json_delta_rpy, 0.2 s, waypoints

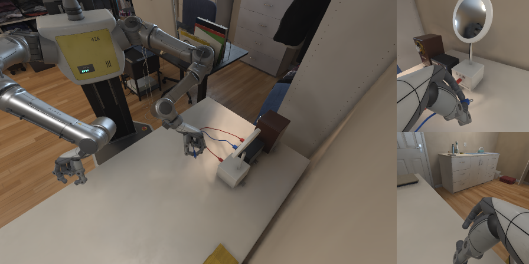R 647 -232 123, 42 -34 -84, -63 -78 0, 15, tips 16 29 122, 17 73 124, 7 47 80, -11 44 71. L 740 216 96, 48 -18 -86, -35 -94 0, 0, tips 18 -41 122, 19 -62 123, 7 -48 68, -11 -47 60. Base. Camera 1123 -31 763, -55 37 -75, 51 86 4

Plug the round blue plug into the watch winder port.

{"right": {"position": {"x": -0.1, "y": -0.1, "z": -0.1}, "thumb": {"thumb_x": 0.1, "thumb_y": -0.7, "thumb_z": 0.0}, "index": {"index_x": -0.3, "index_y": -0.1, "index_z": -0.1}, "middle": {"middle_x": 0.0, "middle_y": 0.1, "middle_z": 0.3}, "ring": {"ring_x": 0.0, "ring_y": 0.0, "ring_z": 0.1}}, "left": {"position": {"x": -38.1, "y": 49.3, "z": 3.7}, "rotation": {"roll": 0.3, "pitch": 0.7, "yaw": 6.5}, "thumb": {"thumb_x": 3.0, "thumb_y": -31.0, "thumb_z": -18.0}, "index": {"index_x": 7.1, "index_y": 29.5, "index_z": -21.4}, "middle": {"middle_x": 0.0, "middle_y": 0.0, "middle_z": -0.1}, "ring": {"ring_x": 0.0, "ring_y": -0.1, "ring_z": 0.0}}}
